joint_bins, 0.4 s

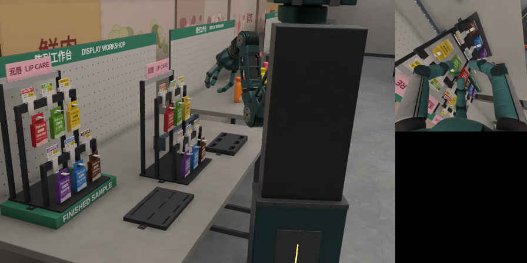R joints -21 30 131 7 -102 -155, 483 227 357, 16 44 -88, -96 -13 -24, 37, tips 0 -26 153, 23 14 153, -24 14 153. Torso joints 803. Base. Camera -1119 249 700, 95 2 -32, 3 -100 3

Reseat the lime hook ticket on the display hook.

76 177 67 68 111 121 35 128 131 126 124 126 127 132 126 127 128 128 128 128
